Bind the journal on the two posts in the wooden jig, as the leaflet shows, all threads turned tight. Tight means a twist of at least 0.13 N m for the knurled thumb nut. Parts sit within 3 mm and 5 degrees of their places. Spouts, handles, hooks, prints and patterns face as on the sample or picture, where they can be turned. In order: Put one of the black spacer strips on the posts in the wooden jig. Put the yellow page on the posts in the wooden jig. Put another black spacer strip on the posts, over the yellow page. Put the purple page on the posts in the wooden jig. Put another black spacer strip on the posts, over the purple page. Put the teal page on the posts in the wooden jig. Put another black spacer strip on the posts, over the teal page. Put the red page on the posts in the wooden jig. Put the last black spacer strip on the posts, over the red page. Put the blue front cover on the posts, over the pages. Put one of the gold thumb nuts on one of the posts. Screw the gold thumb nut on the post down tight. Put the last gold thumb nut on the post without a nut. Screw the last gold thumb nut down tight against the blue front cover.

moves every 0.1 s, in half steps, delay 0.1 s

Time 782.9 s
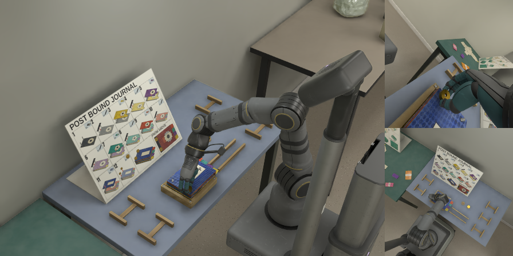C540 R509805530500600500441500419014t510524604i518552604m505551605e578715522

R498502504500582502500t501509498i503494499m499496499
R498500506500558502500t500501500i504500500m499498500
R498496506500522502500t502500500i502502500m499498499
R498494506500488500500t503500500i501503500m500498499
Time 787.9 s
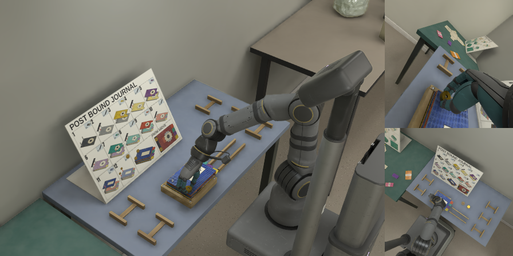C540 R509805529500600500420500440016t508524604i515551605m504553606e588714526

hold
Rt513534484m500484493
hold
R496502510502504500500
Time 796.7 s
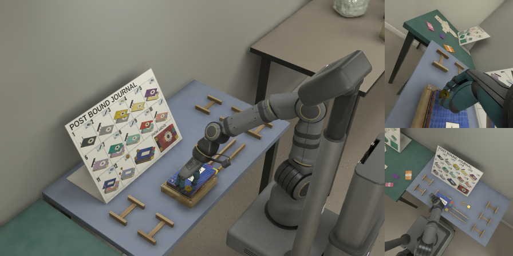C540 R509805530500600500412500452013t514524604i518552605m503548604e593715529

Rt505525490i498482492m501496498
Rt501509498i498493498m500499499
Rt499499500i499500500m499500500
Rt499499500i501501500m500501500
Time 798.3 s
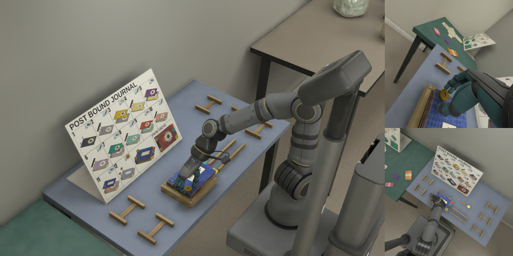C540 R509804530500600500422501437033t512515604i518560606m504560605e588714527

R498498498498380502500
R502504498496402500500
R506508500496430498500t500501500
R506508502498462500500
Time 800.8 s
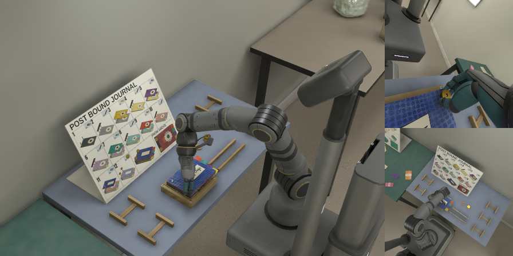C540 R509805530500600500496500400015t513526604i516553605m503553605e561721514

R494500502500510500500t502524490i502482493
R494502502500524500500t501523490i500483493
R494502502500546500500t501524490m500491496
R496502504500560502500t502527488i498481492m500490496
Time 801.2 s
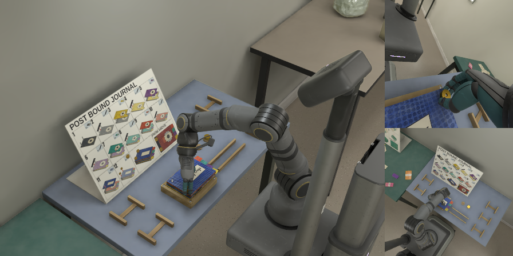C540 R509805530501600500491500400015t514526604i519553605m504553605e562721514

R496502504500550502500t502528487i497480491m500490495
Rt504528487
R494502502500510500500
hold
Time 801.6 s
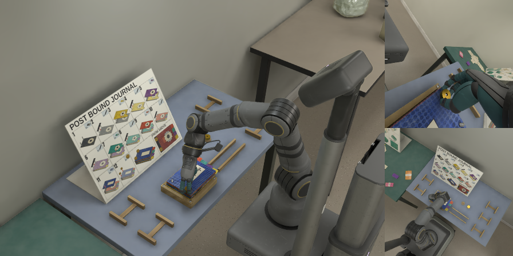C540 R509805530500600500463500407013t511527603i523551605m503552604e569718517

hold
R496500502500522500500e518494501
R496502502500538500500t507527487
R496502502500536500500
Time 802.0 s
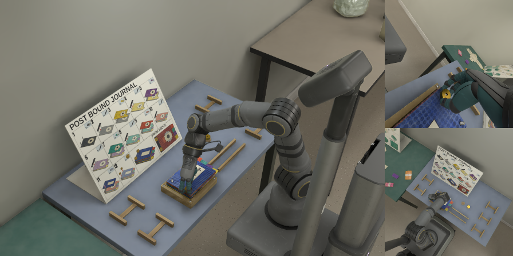C540 R509805530500600500457500410012t510527603i523551605m503552604e570717517

hold
R496500502500508500500
Rt509527487i494481491
hold
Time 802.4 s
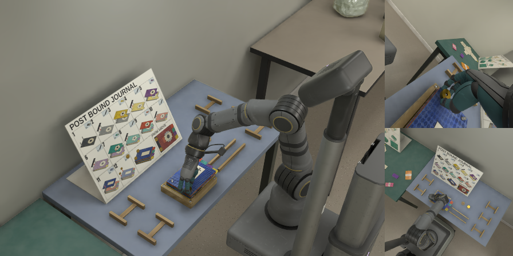C540 R509805530500600500447500415012t510527603i523551605m503552604e575716518

hold
R494502506t506522491i500484494m501494498
Rt500508498i503492498m500499500
Rt496500500i503499500m500502501
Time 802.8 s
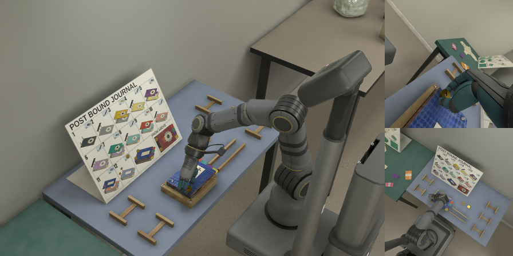C540 R509805530500600500446500416015t515525604i515554605m503551604e575716518

Rt496499500i501500500m500503500
Rt496499500i501500500m500504500
Rt497498500i501501500m500504500
Rt497494499i501504499m500506500
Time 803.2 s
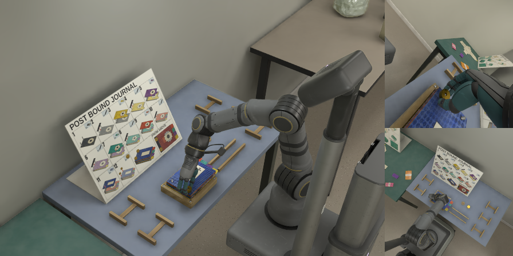C540 R509805530500600500446500416019t514524604i517557606m503554604e575716518

Rt497493500i501504499
Ri500504500m500503501
Rt499494501i500501500
R500500502500498500500
R500496502500488500500t500495501i500499500m501501500
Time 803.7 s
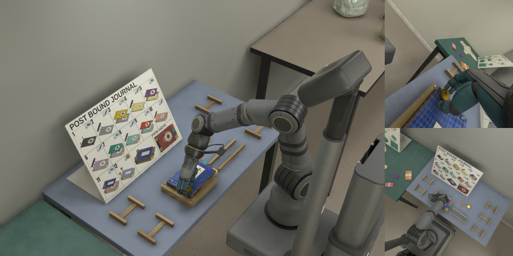C540 R508805530500600500446500416028t512520603i518561605m503560605e575716518

R500492502500472500500t500496501
R500492502500444500500t500499501
R500494500500424500500t501502500
R504502498498428500500t501503500
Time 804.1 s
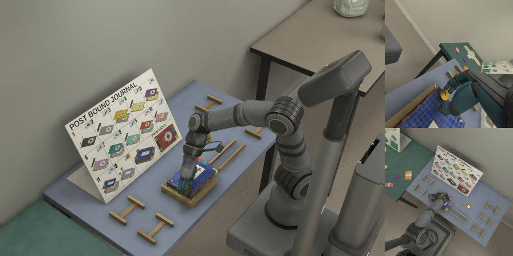C540 R508804530500600500460500409033t512515605i518560605m504560605e571717517

R508506496498446500500t501503500
R508506498498468500500e476512491
R504502500500486500500
hold
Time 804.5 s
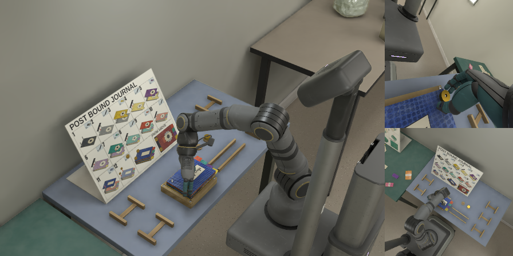C540 R509804530500600500495500400030t513518605i518560605m504560605e562721514

Rt500503500i500498500m500498500
Rt500506500i500496500m500495500
Ri500496500
Rt500505500i500496500m500495500
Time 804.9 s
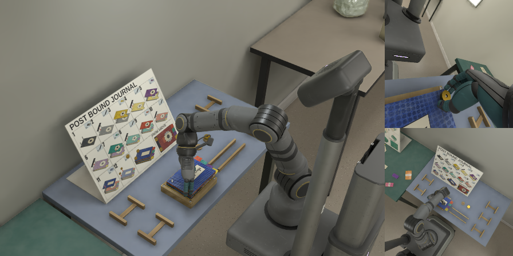C540 R509805530500600500497500400023t513522605i518558605m504557605e561721514

Rt500500499i500496500m500495500
Ri500496500m500495500
Rt500507498i500497499m500499499
Rt502521494i499491497m500496498
Rt504532487i499484493m500493496
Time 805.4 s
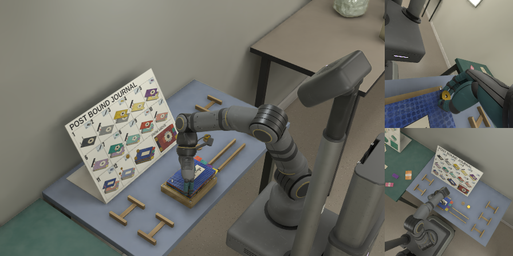C540 R509805530500600500497500400018t513523604i518554605m504554605e561721514

Rt504533485i499481492m500490496
Rt504529487i499482493
Rt503524491i499486495m501492497
R500500500t504527489i499484494m501491496
Rt505530487i499482493m501490496
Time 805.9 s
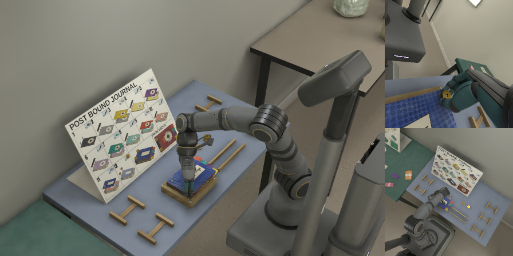C540 R509805530500600500497500400015t512526604i518553605m503554605e561721514

Rt504527488i498484494m500491496
Rt505529487i497483493m500490496
Rt505531485i497482492m501489495
Ri499481492
R498500500500502500500
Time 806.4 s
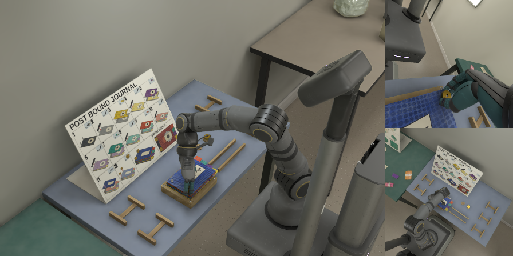C540 R510805530500600500497500400015t512526604i517553605m503554605e561721514

R498500502500510500500t504525490i501484494m500492497
R496502502500524500500
R494502502500546500500t505528487i498483493m500490496
R494502502500562500500t505531485i498481492m501489495
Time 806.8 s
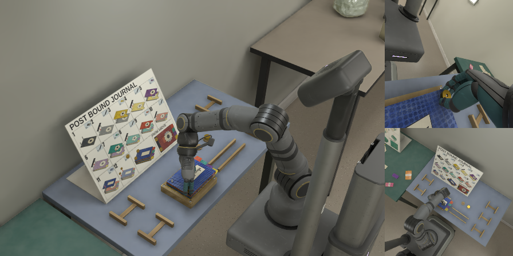C540 R509805530500600500491500400015t512526604i519553605m503554605e562720514

R496502502500550500500t506531485
Rt508531485
R496502502500510500500
hold
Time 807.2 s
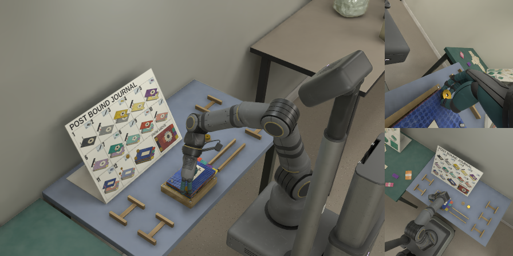C540 R509805530500600500464500407013t508527604i523550604m504554605e569718516

Rt511530485m500488495
R496502502500504502500
R494502502500516502500t512530485i494483492
R494502502500530500500
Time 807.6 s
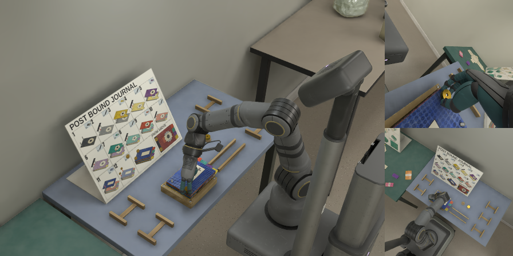C540 R509805530500600500463500407013t509527604i523550604m504554605e570717516

R494502502500528500500
Rt513531484
hold
hold
